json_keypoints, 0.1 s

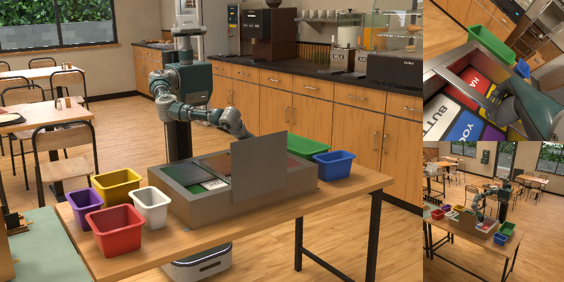R 654 -52 128, -3 0 -100, -4 100 0, 17, tips 15 27 125, 21 60 126, 4 59 125, -12 57 121, -28 56 109. Base. Camera 2042 -1044 756, -82 48 -31, 52 85 -4
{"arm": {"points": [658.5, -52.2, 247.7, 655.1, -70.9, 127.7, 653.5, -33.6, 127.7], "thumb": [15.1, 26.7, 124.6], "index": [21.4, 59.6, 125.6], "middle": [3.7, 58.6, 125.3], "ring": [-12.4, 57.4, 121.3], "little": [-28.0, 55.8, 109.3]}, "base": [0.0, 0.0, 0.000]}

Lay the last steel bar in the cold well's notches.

{"arm": {"points": [660.6, -49.4, 245.2, 654.3, -60.3, 125.4, 653.0, -38.0, 125.5], "thumb": [14.7, 40.1, 120.9], "index": [20.9, 52.7, 123.1], "middle": [4.0, 55.4, 123.7], "ring": [-11.9, 55.2, 120.7], "little": [-27.9, 55.8, 109.3]}, "base": [0.1, 0.2, 0.000]}
